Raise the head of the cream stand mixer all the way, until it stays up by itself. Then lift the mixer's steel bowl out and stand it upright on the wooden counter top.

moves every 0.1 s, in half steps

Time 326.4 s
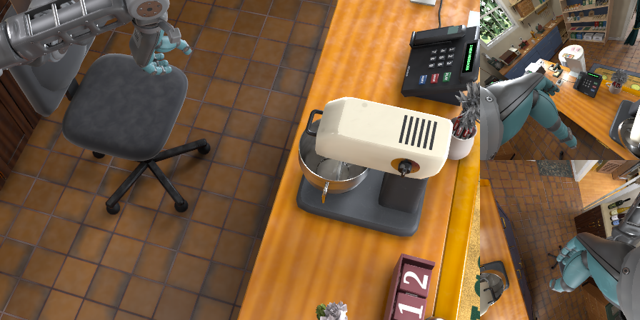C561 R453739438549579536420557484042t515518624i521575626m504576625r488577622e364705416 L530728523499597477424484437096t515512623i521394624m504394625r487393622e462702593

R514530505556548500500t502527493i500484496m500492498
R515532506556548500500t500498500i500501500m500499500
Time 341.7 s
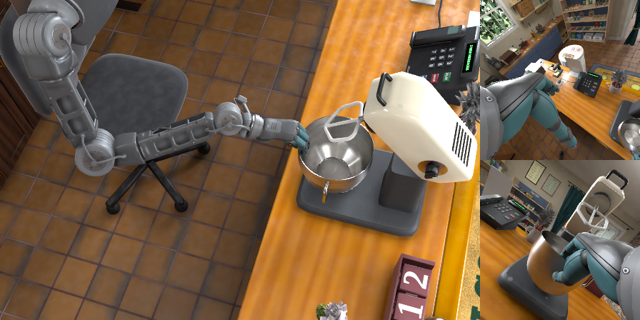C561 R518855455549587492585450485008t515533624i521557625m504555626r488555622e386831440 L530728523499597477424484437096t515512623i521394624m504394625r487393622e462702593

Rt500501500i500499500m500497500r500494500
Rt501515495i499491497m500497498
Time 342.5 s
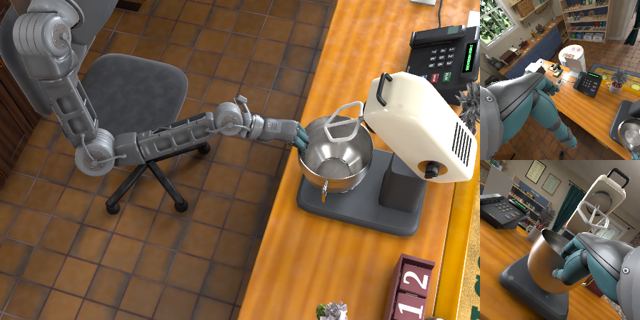C561 R518856455549587492586451485000t517537623i522553624m505551624r487551622e386830440 L530728523499597477424484437096t515512623i521394624m504394625r487393622e462702593

Rt501530486i496484493
R502496501t500524489i500486494m500496498r501493497
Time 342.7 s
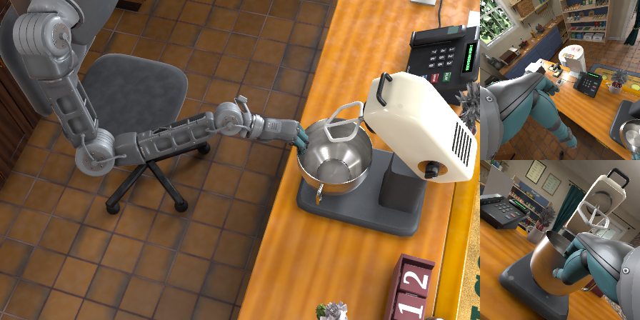C561 R518856455549587492586451485000t517538623i517553624m505551623r487550621e386830440 L530728523499597477424484437096t515512623i521394624m504394625r487393622e462702593

R502494501r501495498
Rt499527487i503484493m500495497
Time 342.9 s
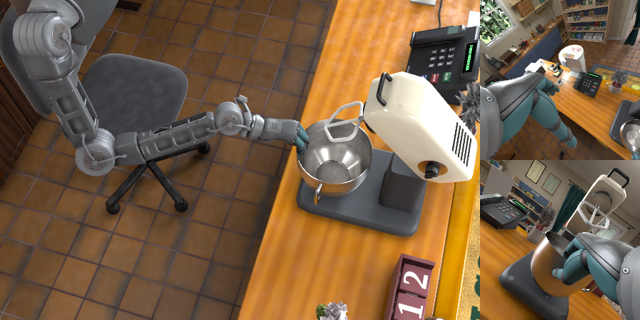C561 R518856455548587492586451485000t518537623i519553624m505550623r487549621e386830440 L530728523499597477424484437096t515512623i521394624m504394625r487393622e462702593

Rt500531484i501482491m500494497
Rt500535481i499480490m500493496r501494497
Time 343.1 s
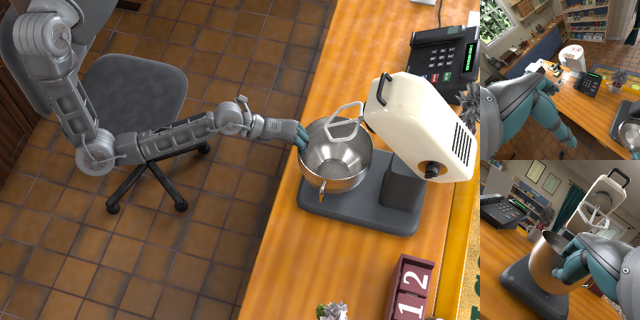C561 R518856455548587492586451485000t519537623i521552624m505550624r487551622e386830440 L530728523499597477424484437096t515512623i521394624m504394625r487393622e462702593

Rt499535481i497481490
R500494500t497528486i500485493m500495497
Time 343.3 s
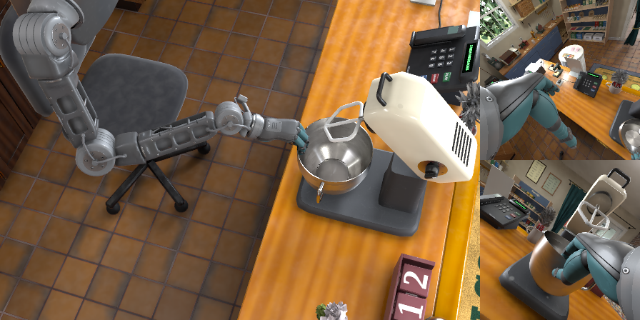C561 R518856455548587493586451485000t519538623i520553624m505550623r487550622e386830440 L530728523499597477424484437096t515512623i521394624m504394625r487393622e462702593

R500486497t497529486i500484492r501495497
R500476490500502497500t497533482i498482491m500494496
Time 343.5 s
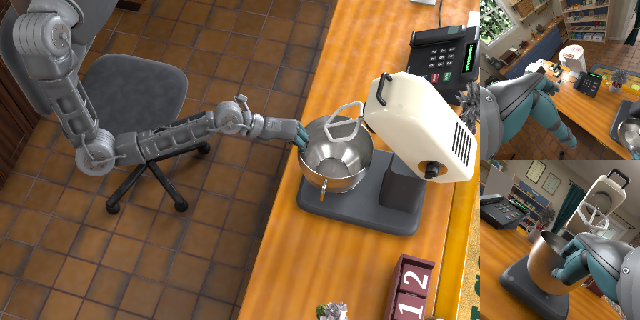C561 R518855455548587493586451485000t518537623i520552624m505551624r487552622e386830440 L530728523499597477424484437096t515512623i521394624m504394625r487393622e462702593

R497466476500504497500t498535481r502492496
R495462455500508497500i501481491m500493496r502490495
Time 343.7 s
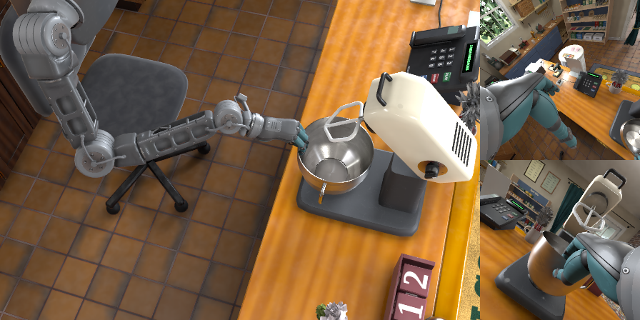C561 R518851452548588492586452483000t517538623i518552624m505551623r487551622e386829438 L530728523499597477424484437096t515512623i521394624m504394625r487393622e462702593

R492460431498512499500t499534482
R489472412498518499500
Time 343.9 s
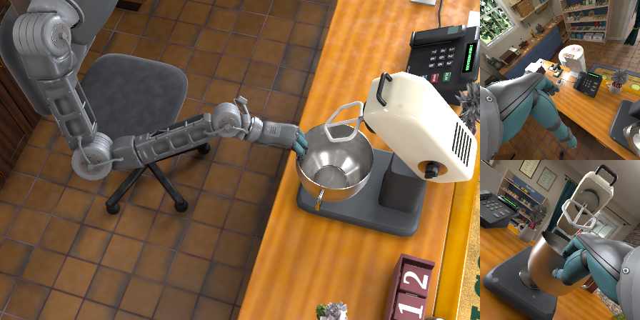C561 R517848445546588490586453479000t518537623i521552624m505551623r487551622e386828436 L530728523499597477424484437096t515512623i521394624m504394625r487393622e462702593

R488482396498520499500e487484469
R485498392500522500500t498535481i498482491
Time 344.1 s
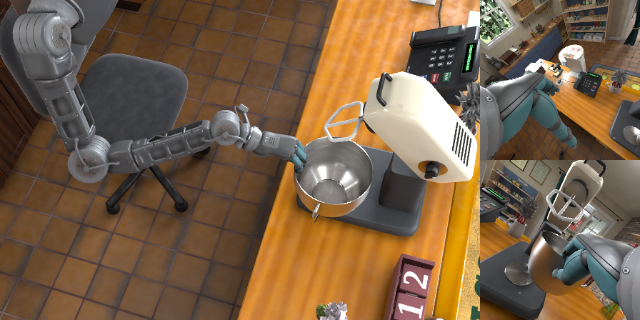C561 R515847434545589487584454473000t517537623i522552624m505550623r487551622e384827433 L530729523499597477424484437096t515512623i521394624m504394625r487393622e462702593

R488504389499524502500
R487510393499522502500
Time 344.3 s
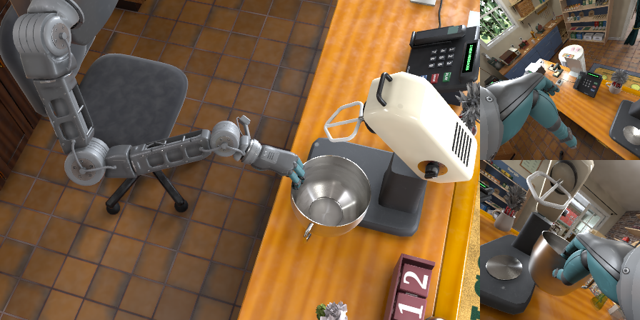C561 R514848426543589485583455467000t517537623i520553624m505550623r487551622e384825430 L530728523499597477424484437096t515512623i521394624m504394625r487393622e462702593

R488514396499520502500
R489522404500518500500
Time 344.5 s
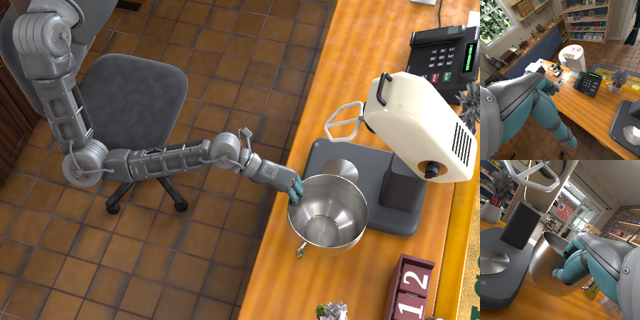C561 R512851412539590482581457460000t517537623i520553624m505550623r487550621e383824429 L530728523499597477424484437096t515512623i521394624m504394625r487393622e462702593

R490534417498514499500
R492542435498510499500t497534481
